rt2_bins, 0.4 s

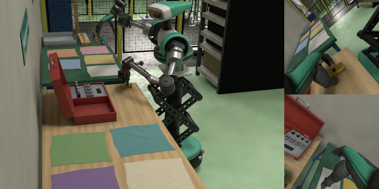R 480 -50 375, 0 0 -100, 100 0 0, 96, tips 15 -12 123, 21 106 124, 4 106 125, -13 107 122, -28 104 102. L 358 86 43, -1 -1 -100, -9 100 -1, 46, tips 15 -16 124, 24 -77 125, 6 -77 126, -10 -40 66, -21 -39 60. Base. Camera 697 2283 951, -19 -89 -41, -98 19 2

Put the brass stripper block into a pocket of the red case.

0 128 128 128 128 128 128 0 128 128 128 128 128 128 128 128 128 128 128 128 128 128 128 129 128 120 128 128 128 133 128 128 128 128 128 128 128 128 128 128 128 128 128 128 128 128 128 128
